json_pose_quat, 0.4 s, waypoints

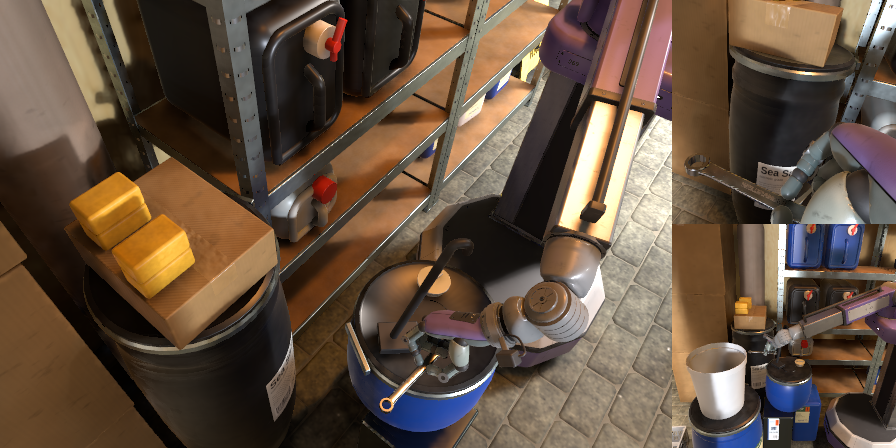R 788 63 819, 49 -1 -87, 0 -100 1, 0, tips 18 36 104, 19 58 104, 7 33 73, -8 29 66, -17 31 59. Camera 1140 161 1594, -49 -39 -78, -64 77 2
{"arm": {"position": [0.788, 0.063, 0.819], "rotation": [0.004, 0.968, -0.001, 0.251], "gripper": 0.000, "thumb": [0.018, 0.036, 0.104], "index": [0.019, 0.058, 0.104], "middle": [0.007, 0.033, 0.073], "ring": [-0.008, 0.029, 0.066], "little": [-0.017, 0.031, 0.059]}}

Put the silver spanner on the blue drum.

{"arm": {"position": [0.701, 0.077, 0.757], "rotation": [0.001, 0.969, 0.003, 0.246], "thumb": [0.017, 0.038, 0.102], "index": [0.020, 0.053, 0.101], "middle": [0.007, 0.033, 0.072], "ring": [-0.008, 0.029, 0.065], "little": [-0.016, 0.031, 0.059]}}
